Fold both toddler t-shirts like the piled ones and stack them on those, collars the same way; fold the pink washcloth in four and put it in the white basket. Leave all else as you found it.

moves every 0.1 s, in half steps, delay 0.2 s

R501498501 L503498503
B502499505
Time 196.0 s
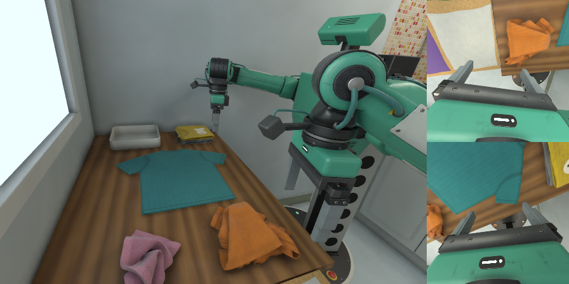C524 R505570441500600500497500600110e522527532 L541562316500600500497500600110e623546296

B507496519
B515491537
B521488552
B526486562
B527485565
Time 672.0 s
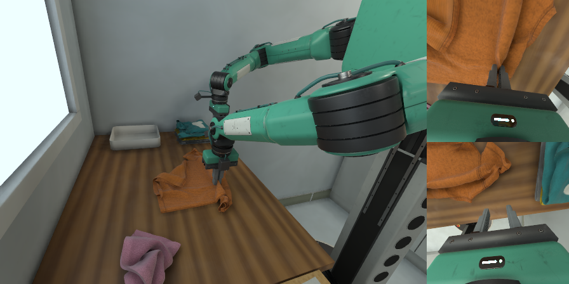C524 R508583458499600500466500594039e561503530 L510609397497600508594500533005e550517315

L503492500
L503488500
L503484500
L504478499
L507472499
L511462500e493476493
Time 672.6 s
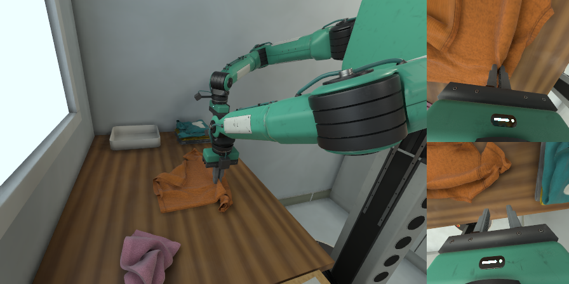C524 R508583458499600500466500594039e561503530 L511606397497600508594500533005e549515314

L513454502e492472494
L516448502e493470490
L517442503
L518436502
L521434502
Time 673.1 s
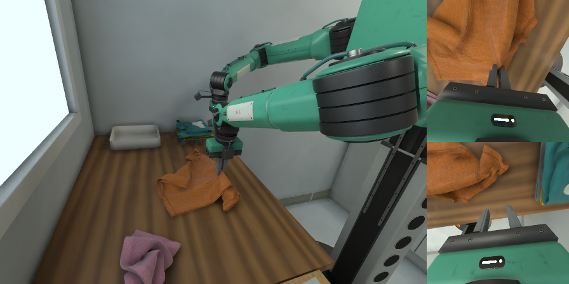C524 R508583458499600500466500594039e561502530 L513594398497600508594501533005e547508311

L523432503
L521434502e493460493
L520440500e494462491
L518448502
L513468502
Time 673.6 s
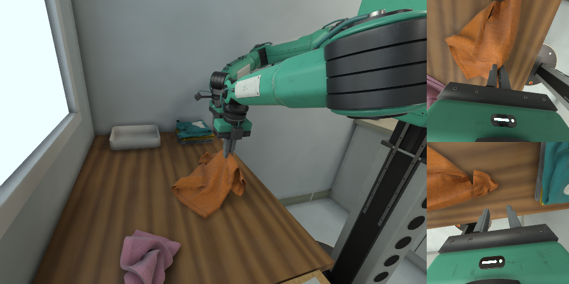C524 R508583458500600500466500594039e561503530 L518579399497600508594501533005e546498308

hold
L503498497
hold
L501498499
hold
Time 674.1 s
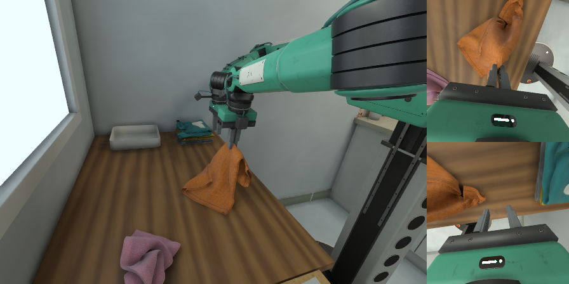C524 R508583458500600500466500594039e561503530 L520574399497600508594500533005e546496307

hold
hold
hold
hold
hold
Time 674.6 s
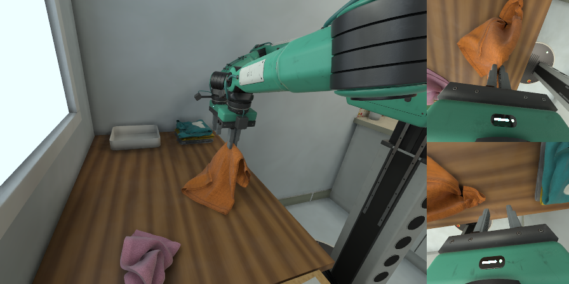C524 R508583458499600500466500594039e561503530 L519574399497600508594500533005e546496307

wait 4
L501490496
L499482493
L496480493
L494484491
L489490489
L485498484500500503500
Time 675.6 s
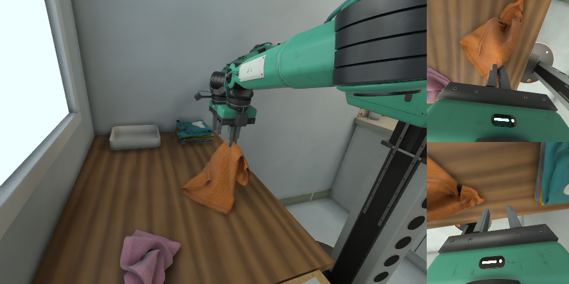C524 R508583458499600500466500594039e561503530 L518571398497600508594500533005e546495306

L479514481499500504500
L473528479499500507500
L466542477497500508500
L462550476497500508500
L461550477497500508500
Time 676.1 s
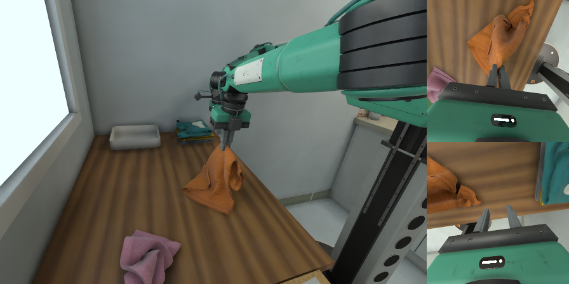C524 R508583458499600500466500594039e561503530 L510578393492599506594505533005e546497305

L459548476497498508500e501520510
L459548476497498508500e503520509
L459548476497498508500e503524511
L459548476499500507500e504528510
L459544476499500507500e503528514
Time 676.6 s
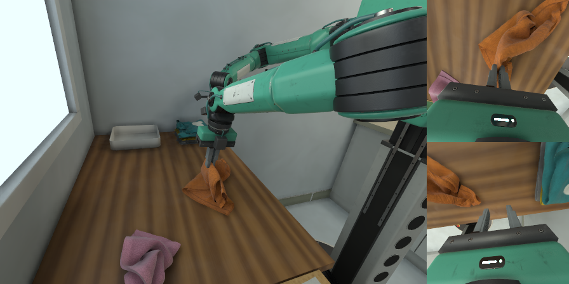C524 R508583458499600500466500594039e561503530 L500590387486599504593511534005e547503307

L462540479499500507500e503524514
L468536481499500507500
L473528484
L479522484
L482518487500498503500
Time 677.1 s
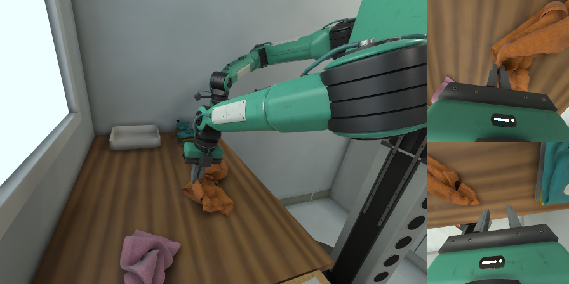C524 R508583458499600500466500594039e561503530 L490600382482598503593516533005e548509309

L485516487
L489512489
L492510491
L493506493
L494504494
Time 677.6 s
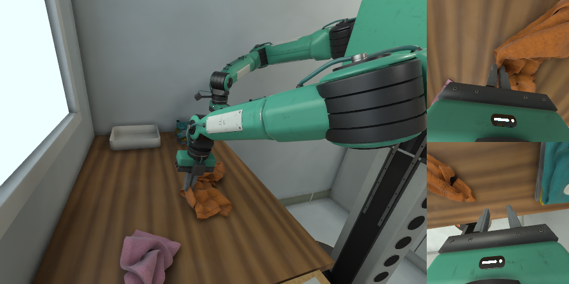C524 R508583458499600500466500594039e561503530 L486605380481598503592517534005e549512310

hold
hold
hold
hold
hold
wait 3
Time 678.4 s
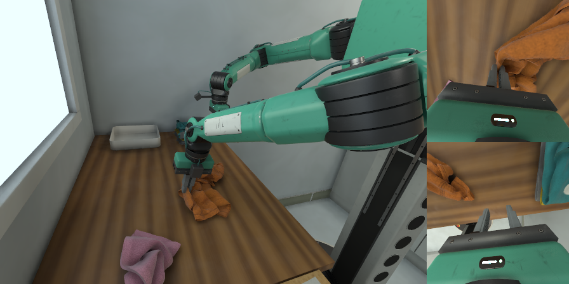C524 R508583458499600500466500594039e561503530 L485606379481598503592517534005e549513311

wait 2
L501498499500500500510
L501498499500500500504
L503498500500500500505
hold
L503498500500500500513
hold
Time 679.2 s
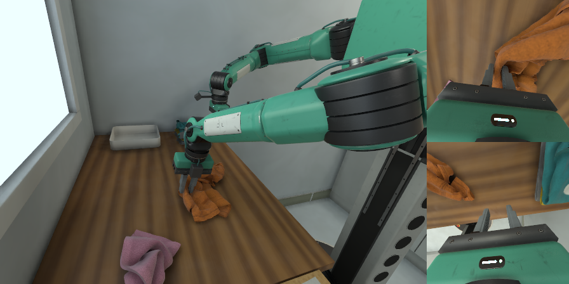C524 R508583458499600500466500594039e561503530 L485606379481598502592517534030e549513311

L503496497
L503480497
L503458494500500497500
L504440493501500496500e493466487
L507434493501500496500e493462484
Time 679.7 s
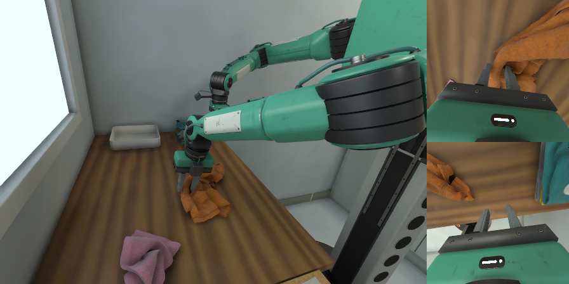C524 R508583458499600500466500594039e561503530 L485600379482598502593516534033e548511310

L516440490503492494500e496468479
L528452489504484493500
R501496499 L545460486506478492500
L564462488506478492500
L578468488503480492500
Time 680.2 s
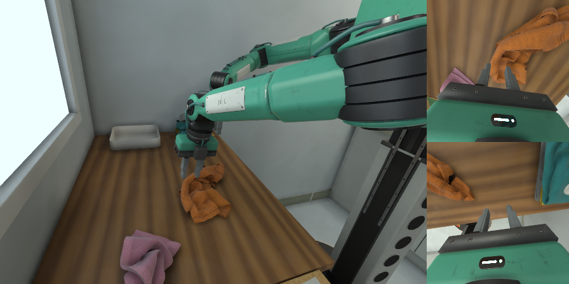C524 R508583458500600500466500594039e561503530 L490588377487599504589510543033e548502302

L585472486503480492500e512484458
L591476486504482493500e514486455
L591480486504484493500e517492455
L586488488503486494500e516498462
L574490489503488494500
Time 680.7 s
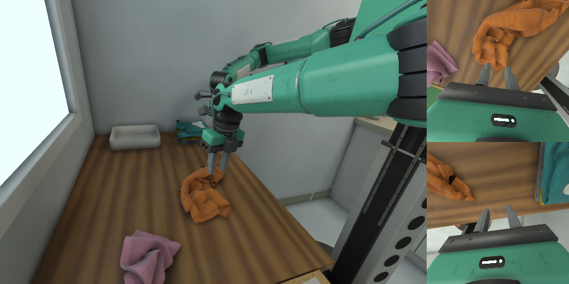C524 R508583458499600500466500594039e561502530 L514581373493600506580502560033e552498289

L548494492501492496500
hold
L506500500
hold
R503498497
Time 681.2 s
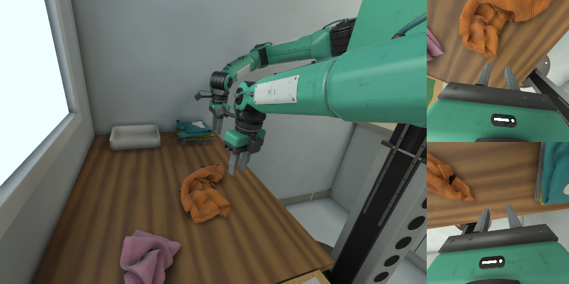C524 R508583458499600500466500594039e561503530 L522580372494600507577500564033e554498284

R504500490 L497500494501494499500
R504502482500502500500 L492504489501488499500
R506504475 L487506484503484497500
R506504472499502501500 L486508486503482497500
R507506470497502500500e483508483 L485508484504478496500
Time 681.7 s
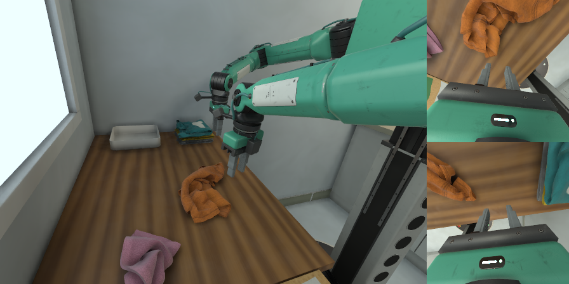C524 R508583455500600500467500595039e559504529 L520581371495600507573498569033e555499283

R509508469e480504483 L483510483504476496500
R507510468499502499500e479510479 L482512481506474497500
R507512468 L483514483506474497500
R507512468500504500500 L483514483504472496500
R507514468499504501500 L485518484504470496500
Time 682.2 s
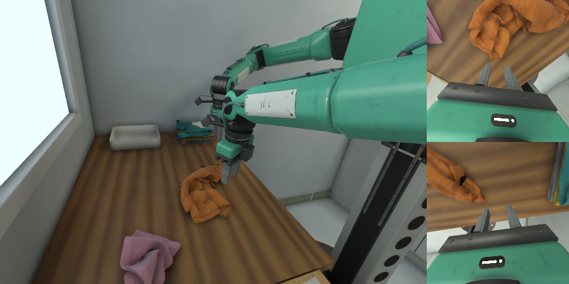C524 R510587446500600499469501595039e555506525 L515585366497599511554492584033e557503281

R507516468497502500500 L485520484504468496500
R507516470497502500503 L485520484506470494503
R506518472 L485522484506470494500
R504520473499504499500 L487524487507468496500e506516497
R504522476 L489524489506468497500
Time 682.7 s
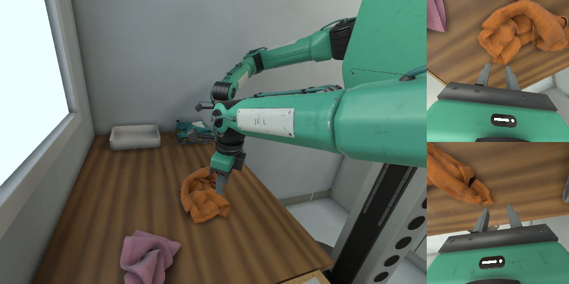C524 R511591439500600497471503596042e552511520 L511590363499599514530487594036e559508279

R504520479497502500500 L490524490504468496500
R503522483497502500500 L492526494506468494500
R502522487 L493526496506468494500
R503522489500504500500 L494524494504470496500
R503522492 L496524496506474497500
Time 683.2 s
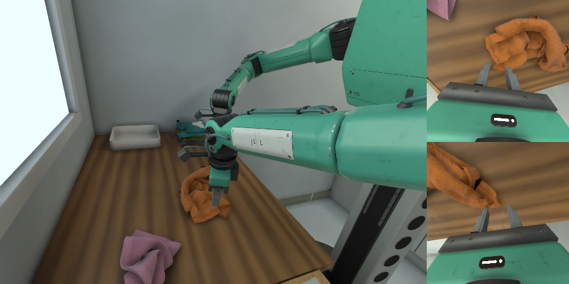C524 R511597434501600495474505596042e550515516 L508597361498598518501482598036e561513279

R500522494 L497524497504484499500
R501522496e493504490 L499528499504494499500
R501524496e493508487 L499528499503498500500
R500524497499500501500e496510490 L500526500
R500522497 L501526499501500501500
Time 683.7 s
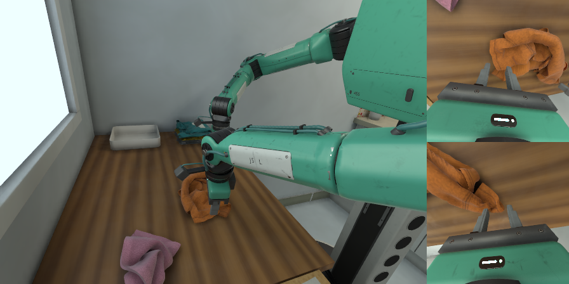C524 R511604433501600495475505597042e549517514 L506605360498598522487478597036e562518280

R501520499 L500524500504500501500
R501518499 L501520499
R501516499 L501518499
R501510499 L501510499
hold
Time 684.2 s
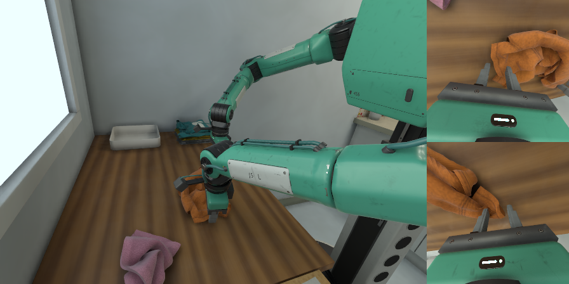C524 R511610432501600495475505597042e549520512 L506611361497597524487476596036e563522281

hold
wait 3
L501498499500500500495
hold
hold
hold
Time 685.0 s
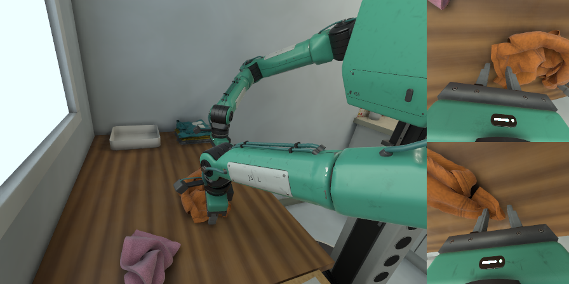C524 R511610432501600495475505597042e549520512 L506611360497597524487476596031e564522281

L503498500501500501494
hold
hold
hold
L501500499500500500495
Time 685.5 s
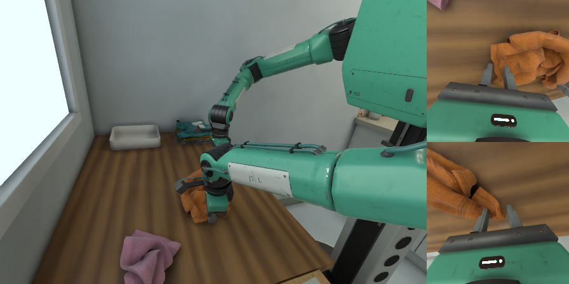C524 R511610432501600495475505597042e549520512 L506611361497597524487476596025e564522281

hold
hold
hold
L503498500500500500495
hold
hold
